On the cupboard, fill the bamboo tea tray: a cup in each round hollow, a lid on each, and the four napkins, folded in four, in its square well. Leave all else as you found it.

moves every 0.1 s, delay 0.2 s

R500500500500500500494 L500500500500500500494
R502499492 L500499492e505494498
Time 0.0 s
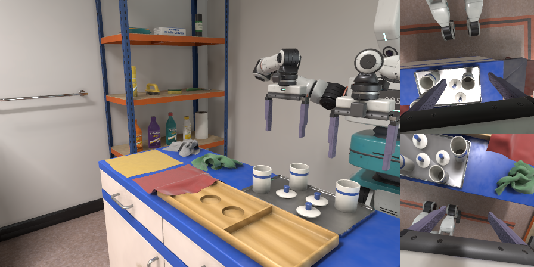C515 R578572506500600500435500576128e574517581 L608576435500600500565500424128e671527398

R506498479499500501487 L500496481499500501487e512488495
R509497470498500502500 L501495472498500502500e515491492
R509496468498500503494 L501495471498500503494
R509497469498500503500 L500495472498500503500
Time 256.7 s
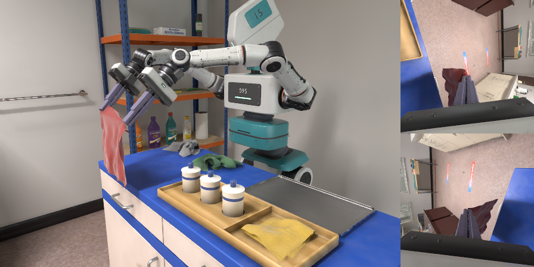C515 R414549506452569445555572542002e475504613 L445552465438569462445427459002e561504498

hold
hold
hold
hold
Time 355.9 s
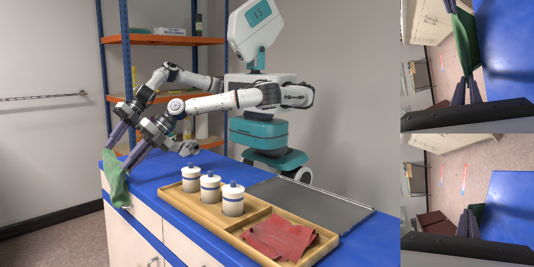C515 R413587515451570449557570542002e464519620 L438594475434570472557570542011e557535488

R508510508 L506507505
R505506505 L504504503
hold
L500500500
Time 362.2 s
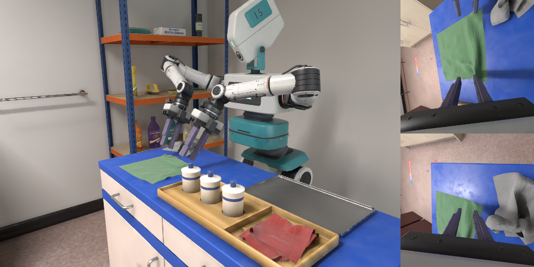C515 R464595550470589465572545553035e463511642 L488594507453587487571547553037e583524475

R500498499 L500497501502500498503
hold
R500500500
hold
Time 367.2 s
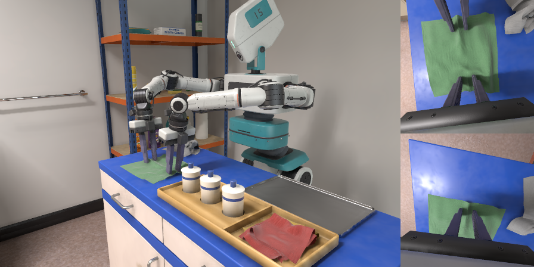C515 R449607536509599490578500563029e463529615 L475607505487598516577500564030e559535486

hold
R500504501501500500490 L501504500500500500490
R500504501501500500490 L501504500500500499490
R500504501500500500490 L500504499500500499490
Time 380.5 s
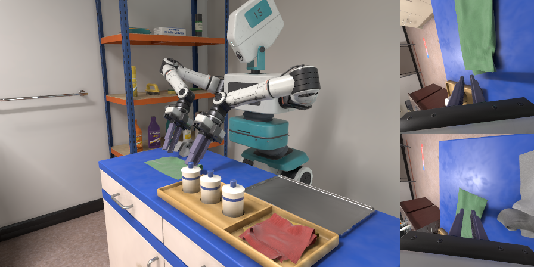C515 R467597537471578445562559551021e462515638 L491597490454579459561562550018e582524476

R500507499 L499508499
R500508500 L500508499
R500508500 L500508500
hold
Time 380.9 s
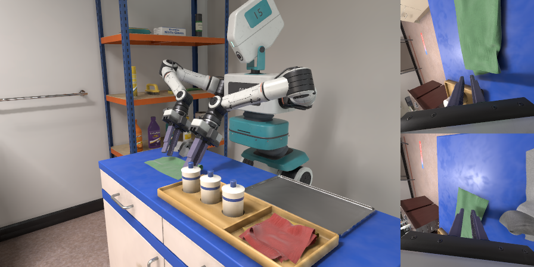C515 R466600536473578444563558551021e461517638 L490601487457579456561562550018e578525477

hold
R500500500 L500500500
hold
hold
R500501500
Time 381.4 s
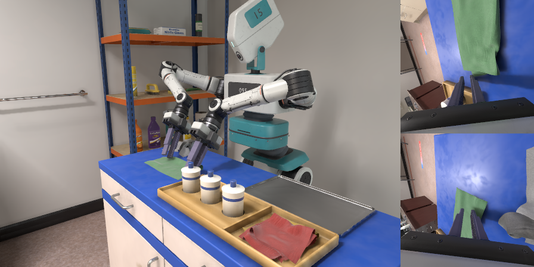C515 R466602536473578444563559551021e461518638 L490603487456578456561562550018e578526477

hold
R500502500
R500502500
R500502500
R500502500
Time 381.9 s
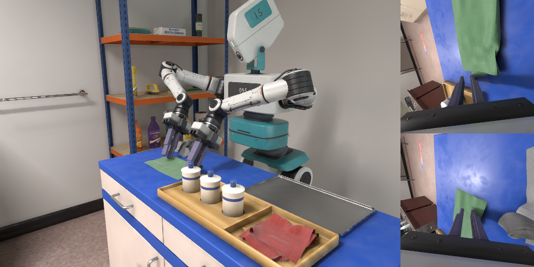C515 R466603536473578444563559551021e461519637 L490603487456578456561562550018e578526477

R500503500
hold
R500501500
hold
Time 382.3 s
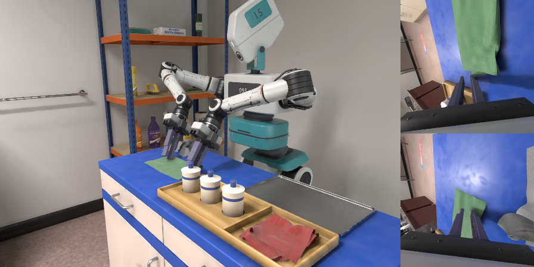C515 R466604535473578444563559551021e460519637 L490603487456578456561562550018e578526477

hold
R500501500
hold
R500502500 L500501500
hold
L500501500
L500501500
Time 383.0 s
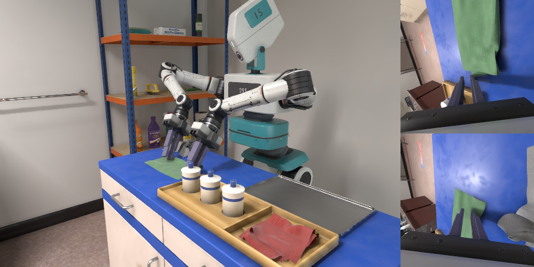C515 R466604535473578444563559551020e460520637 L490603487456578456561562550018e578526477

L500501500
L498502499
L496502498
L494502497
L494501498
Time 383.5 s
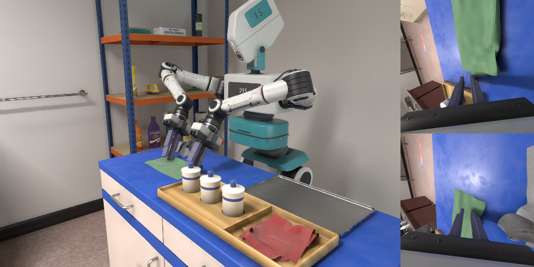C515 R466604535473578444563559551020e460520637 L490604487456578456561562550018e578526477

L494501497
L494501497
L494502497
L495502497
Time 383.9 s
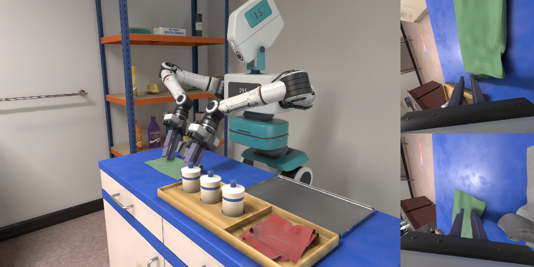C515 R466604535473578444563559551020e460520637 L487604486457578456561562550018e576527477

L495502497
L494502497
L493502497
L494502497
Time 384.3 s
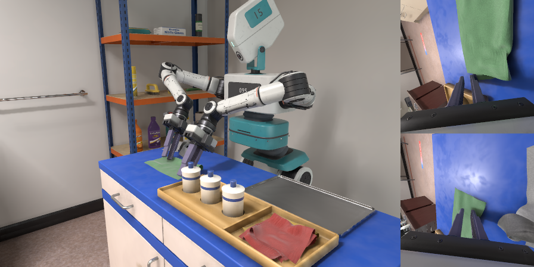C515 R466604535473578444563559551020e460520637 L485605485457578456561562550018e575528477

L495502497
R500503500
hold
hold
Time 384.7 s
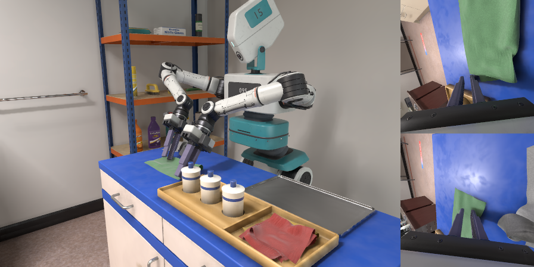C515 R466604535473578444563559551020e460520637 L483605484457579456561562550018e574528478

R500502500 L500498500
L501496500
L502496501
L504497503
L508498506
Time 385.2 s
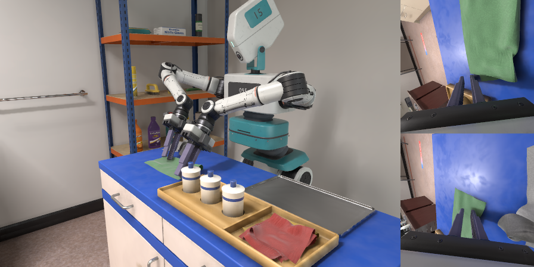C515 R466604535473578444563559551020e460520637 L483604484456578456561562550018e574528478

L511499508
L513499509
L512500508
L508501506
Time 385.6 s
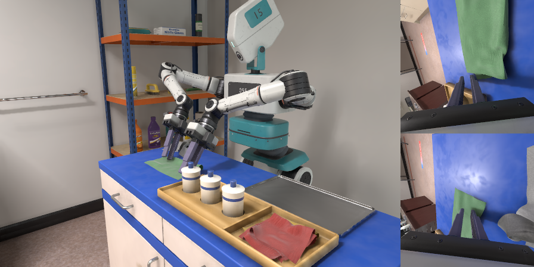C515 R466604535473578444563559551020e460520637 L487603487456578456561562550018e576527477

L505502503
L502504501
L501505501500500499500
hold
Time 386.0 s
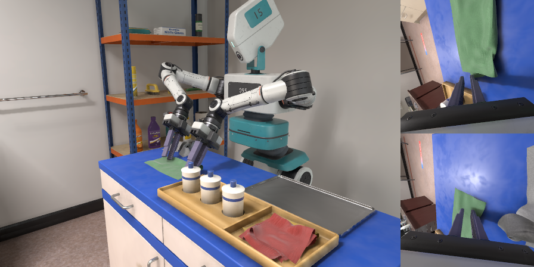C515 R466604535473578444563559551020e460520637 L490603489456578456561562550018e577527477

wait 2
L500501500
hold
L500502500
L500503500
hold
L500503500500500500503
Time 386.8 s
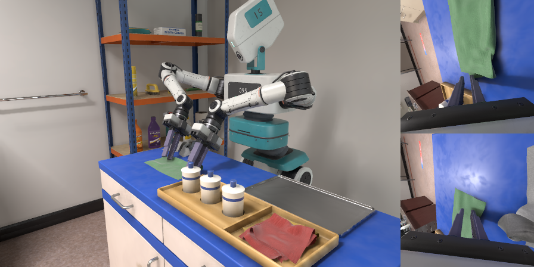C515 R466604535473578444563559551020e460520637 L490605489457578456561562550018e577527477

L500502500500500500503
L500502500500500499503
L500503500500500499503
hold
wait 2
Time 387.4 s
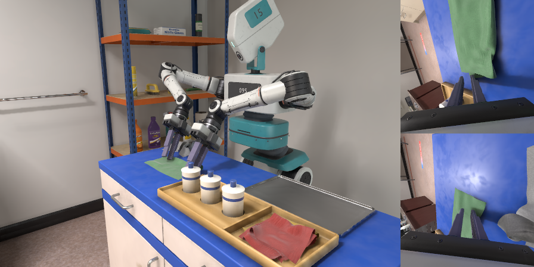C515 R466604535473578444563559551020e460520637 L490604489457578455561562549020e576527477

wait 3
L499503499
L497503498
L496503497
L495503497
L495503497
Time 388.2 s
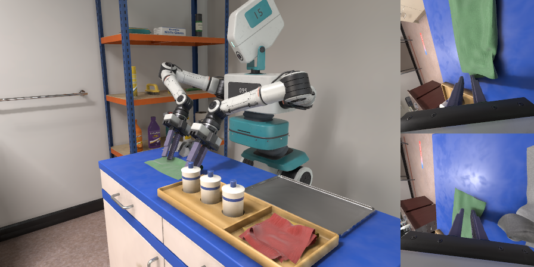C515 R466604535473578444563559551020e460520637 L489604489457578455561562549021e576528477

L495503496
L495503496
L495503497
L495503497
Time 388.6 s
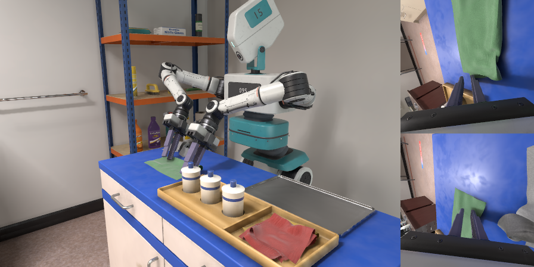C515 R466604535473578444563559551020e460520637 L487604487457578455561562550021e575528477

L495503496
L495503496
L495503497
L496503497
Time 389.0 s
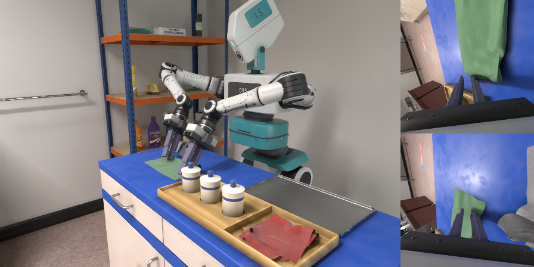C515 R466604535473578444563559551020e460520637 L485604486457578455561562550021e574528478

hold
hold
hold
R499494501 L500496500
R499486501 L500489500500500500504
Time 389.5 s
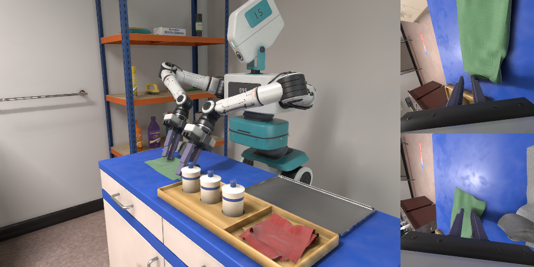C515 R466604535473578444563559551020e460520637 L484604485457578455561562550021e574528478

R499482501 L500485500
R498484502500500500503 L500486500501499500509
R497488504502501500500 L500489501504495501500
R496490506503502500500 L500492503507490502510
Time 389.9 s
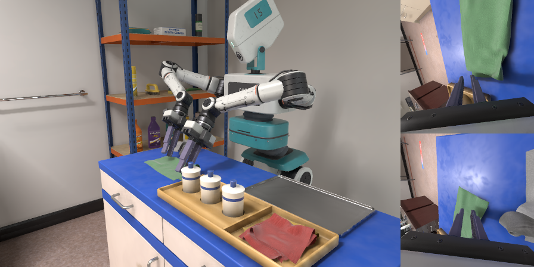C515 R466599536473578444563559551021e461517639 L484601485457578456561562550021e575527478

R495491508503503500500 L501493505509488502500
R493492510504503499505 L501493508510488502505
R493493512504503499500e504490507 L501493510510488502500
R492493514504503500500 L501494512510488502505
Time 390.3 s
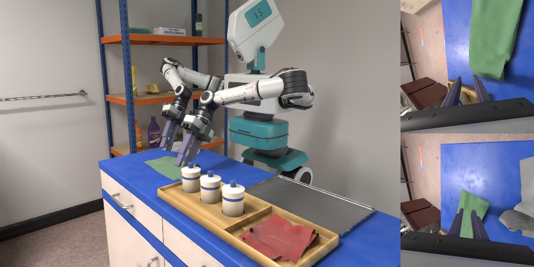C515 R464594539471580448564557552024e462514641 L484596487460582458553558562034e574525478

R491494516504503500500 L502495514509489502500
R490494517504502499500 L501495516509489502505
R490494517503502499500 L501496516510488501500
R490495517503503500503 L501496516510488502505
